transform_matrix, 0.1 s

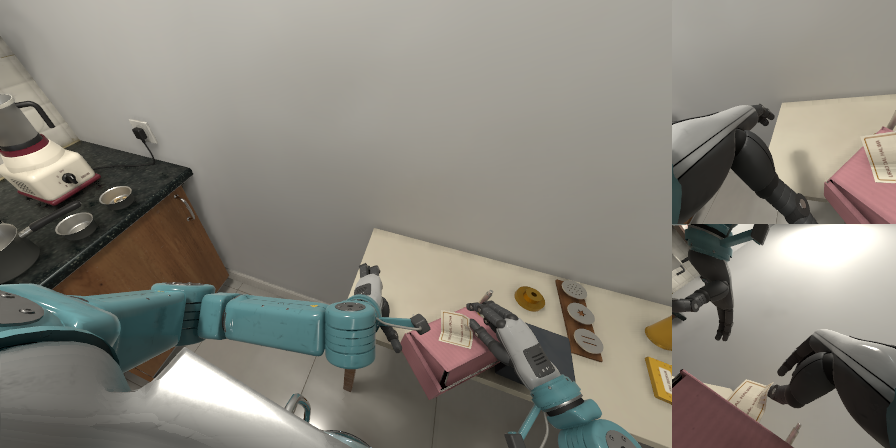R 424 -107 975, 58 57 -59, 42 41 81, 9, tips 15 29 125, 15 63 125, 7 43 74. L 382 48 947, 24 -39 -89, -83 -56 2, 96, tips 15 36 106, 21 -130 107, 4 -130 108. Base. Camera 109 35 1468, 62 30 -73, 43 -90 0
right matrix: -0.704 0.415 0.576 0.424 0.710 0.415 0.569 -0.107 -0.003 0.810 -0.587 0.975; gripper: 0.009; thumb: 0.015 0.029 0.125; index: 0.015 0.063 0.125; middle: 0.007 0.043 0.074
left matrix: 0.508 -0.826 0.245 0.382 -0.727 -0.563 -0.393 0.048 0.463 0.022 -0.886 0.947; gripper: 0.096; thumb: 0.015 0.036 0.106; index: 0.021 -0.130 0.107; middle: 0.004 -0.130 0.108
base: 0.000 0.000 0.000

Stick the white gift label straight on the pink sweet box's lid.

right matrix: -0.704 0.415 0.576 0.424 0.710 0.414 0.570 -0.108 -0.002 0.810 -0.586 0.975; gripper: 0.010; thumb: 0.015 0.028 0.125; index: 0.016 0.063 0.125; middle: 0.006 0.043 0.074
left matrix: 0.606 -0.751 0.262 0.360 -0.685 -0.660 -0.308 0.021 0.404 0.007 -0.915 0.935; index: 0.021 -0.130 0.106; middle: 0.003 -0.130 0.108
